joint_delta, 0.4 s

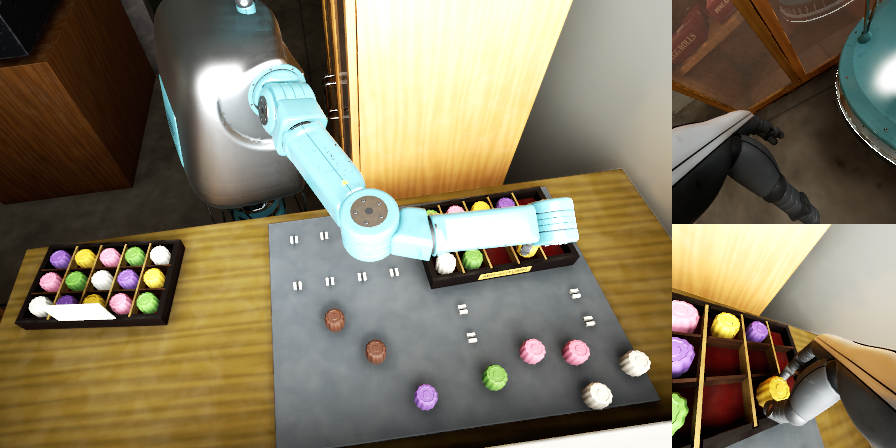R joints -5 85 21 71 114 -68 -56, 451 -604 891, 0 -1 -100, 87 50 0, 21, tips 15 21 124, 15 70 126, 7 44 67. L joints -21 23 -19 52 27 3 2, 40 350 362, -34 0 -94, -94 0 34, 96, tips 15 12 123, 21 -106 124, 4 -106 125. Torso joints 210. Base. Camera -64 -896 1642, 20 55 -81, 91 -42 -6

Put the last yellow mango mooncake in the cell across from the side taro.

R502503460494523530479485t501506499i501493499m500500500 B500500500
